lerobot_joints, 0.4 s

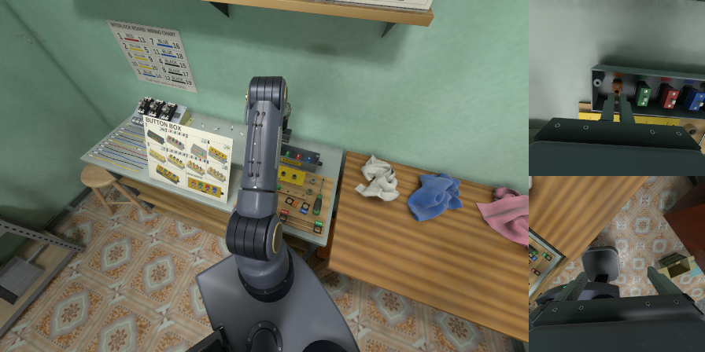R joints 3 2 15 97 -20 86 14, 375 -240 1176, 0 0 -100, 0 -100 0, 110. L joints 43 45 -11 72 -7 49 -5, 401 604 846, 0 0 -100, 64 -77 0, 8. Torso joints 554. Base. Head 60 55. Camera 9 63 1557, 29 49 -82, 86 -50 0
{"right_j1.pos": 2.8, "right_j2.pos": 2.1, "right_j3.pos": 14.8, "right_j4.pos": 96.8, "right_j5.pos": -20.2, "right_j6.pos": 85.8, "right_j7.pos": 14.5, "right_grip.pos": 100, "left_j1.pos": 42.8, "left_j2.pos": 44.8, "left_j3.pos": -10.5, "left_j4.pos": 71.6, "left_j5.pos": -7.4, "left_j6.pos": 49.0, "left_j7.pos": -5.4, "left_grip.pos": 8, "t1.pos": 554.3, "forward.pos": 0.0, "left.pos": 0.0, "turn_left.pos": 0.0, "pan.pos": 59.7, "tilt.pos": 55.2}

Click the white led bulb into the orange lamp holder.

{"right_j1.pos": 2.8, "right_j2.pos": 2.1, "right_j3.pos": 14.8, "right_j4.pos": 96.8, "right_j5.pos": -20.2, "right_j6.pos": 85.8, "right_j7.pos": 14.5, "right_grip.pos": 100, "left_j1.pos": 43.2, "left_j2.pos": 46.0, "left_j3.pos": -10.5, "left_j4.pos": 71.3, "left_j5.pos": -7.3, "left_j6.pos": 47.9, "left_j7.pos": -5.5, "left_grip.pos": 0, "t1.pos": 554.3, "forward.pos": -0.1, "left.pos": 0.0, "turn_left.pos": 0.0, "pan.pos": 59.7, "tilt.pos": 55.2}
